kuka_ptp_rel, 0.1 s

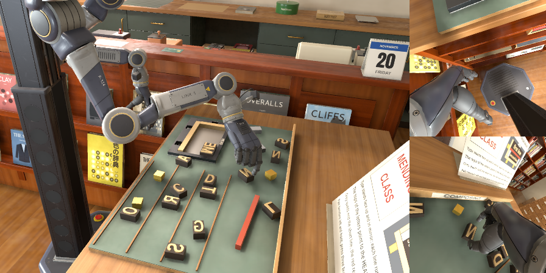R joints 24 39 -55 75 -7 -92 78, 575 -236 58, 1 -3 -100, 61 -79 3, 32, tips 15 14 124, 15 79 126, 7 44 74, -10 40 66, -21 39 60. L joints 20 -42 -15 125 -1 -80 0, 164 126 -9, -52 -22 -82, -84 -3 54, 96, tips 15 12 123, 21 -106 124, 4 -106 125, -13 -107 122, -28 -104 102. Torso joints 671. Base. Camera 491 -1079 645, -4 86 -51, 100 6 3

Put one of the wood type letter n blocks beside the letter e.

R: PTP_REL {A1 0.48, A2 -0.12, A3 -1.10, A4 -0.79, A5 0.28, A6 1.01, A7 0.81}
R: GRIP(32.3)
L: PTP_REL {A1 0.01, A2 0.02, A3 0.00, A4 -0.10, A5 0.00, A6 0.07, A7 0.00}
